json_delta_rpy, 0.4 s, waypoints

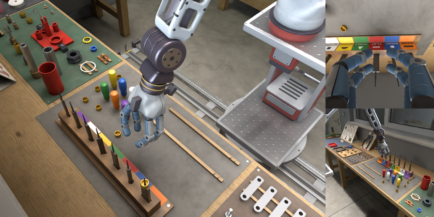R 839 -60 154, 35 0 -94, 0 100 0, 27, tips 18 -21 146, 18 21 147, -18 22 146, -18 -22 146. Camera 1085 286 786, -44 -45 -78, -72 69 0

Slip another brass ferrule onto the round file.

{"arm": {"position": {"x": 4.9, "y": -127.7, "z": -102.1}, "rotation": {"roll": -0.1, "pitch": 0.1, "yaw": 0.0}, "thumb": {"thumb_x": 0.0, "thumb_y": -0.4, "thumb_z": -0.3}, "index": {"index_x": 0.0, "index_y": -0.1, "index_z": 0.2}, "middle": {"middle_x": 0.0, "middle_y": 0.5, "middle_z": 0.5}, "ring": {"ring_x": 0.0, "ring_y": -0.2, "ring_z": -0.1}}}
